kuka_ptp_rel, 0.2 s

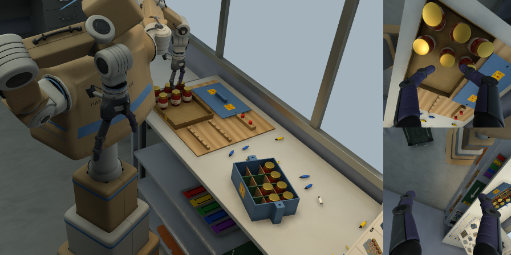R joints 153 31 -105 118 -84 56 82, 268 -224 509, 0 0 -100, 0 100 0, 126, tips 0 -74 146, 0 74 147. L joints 80 136 -125 88 -49 8 -43, -115 647 131, 0 0 -100, -8 100 0, 49, tips 0 33 146, 0 -32 146. Torso joints 650. Base. Camera 868 -888 1222, -40 70 -59, 84 54 7

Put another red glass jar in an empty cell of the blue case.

R: PTP_REL {A1 -0.03, A2 -0.23, A3 0.06, A4 -0.12, A5 0.06, A6 0.04, A7 0.13}
L: PTP_REL {A1 0.10, A2 -0.18, A3 -0.11, A4 -0.32, A5 -0.01, A6 0.15, A7 -0.07}
L: GRIP(49.2)
